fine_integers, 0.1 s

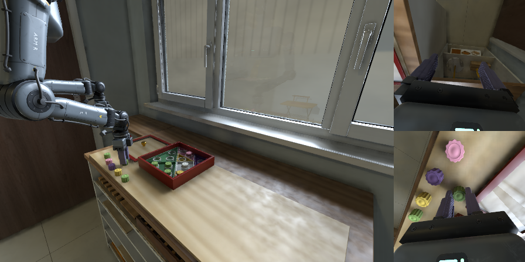R 221 -106 776, 0 0 -100, 64 77 0, 29. L 270 360 870, 0 0 -100, 0 100 0, 94. Base. Camera -25 -904 1206, 63 70 -35, 74 -67 1
22120,-10607,77570,-10696,-29510,-58,2877,27012,35953,87026,-2,-31416,-1,9400,0,0,0

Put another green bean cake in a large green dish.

22108,-10596,77574,-10699,-29521,-52,2573,27030,35959,87029,-2,-31417,0,9400,6,-9,0
